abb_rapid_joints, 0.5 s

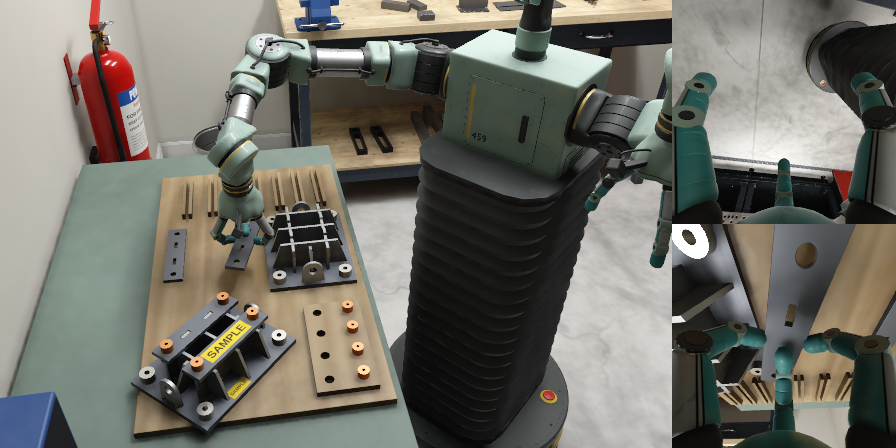R joints 102 43 -115 84 -113 103 -98, 525 -337 921, -14 -13 -98, 24 -97 9, 22, tips 0 -28 134, 19 19 133, 1 0 123. L joints 141 67 -104 115 -115 145 -97, 334 360 1186, 0 0 -100, 0 -100 0, 142, tips 0 82 147, 71 -41 147, -71 -41 147. Torso joints 355. Base. Camera 1208 510 1753, -61 -53 -60, -65 76 -1
T_ROB_R: MoveAbsJ [101.9,43.3,-115.0,84.2,-112.5,102.8,-97.5], vmax, fine, tool0;
T_ROB_R: g_MoveTo 21.7;
T_ROB_R: Set_thumb [0.0,-28.3,134.1];
T_ROB_R: Set_index [19.3,19.4,133.0];
T_ROB_R: Set_middle [0.8,-0.5,122.8];
T_ROB_L: MoveAbsJ [141.5,67.1,-104.2,114.8,-115.4,145.5,-96.6], vmax, fine, tool0;
T_ROB_L: g_MoveTo 142.1;
T_ROB_L: Set_thumb [0.0,82.0,146.6];
T_ROB_L: Set_index [71.1,-41.1,146.5];
T_ROB_L: Set_middle [-71.1,-41.0,146.5];
Set_torso [355.3];
Set_base [0.0,0.0,0.0];

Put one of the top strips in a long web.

T_ROB_R: MoveAbsJ [109.3,47.5,-114.1,106.1,-112.6,106.7,-95.2], vmax, fine, tool0;
T_ROB_R: g_MoveTo 6.7;
T_ROB_R: Set_thumb [0.0,-12.3,124.8];
T_ROB_R: Set_index [8.2,-3.2,120.5];
T_ROB_R: Set_middle [1.2,-0.4,122.6];
T_ROB_L: MoveAbsJ [141.4,67.1,-104.2,114.7,-115.4,145.4,-96.6], vmax, fine, tool0;
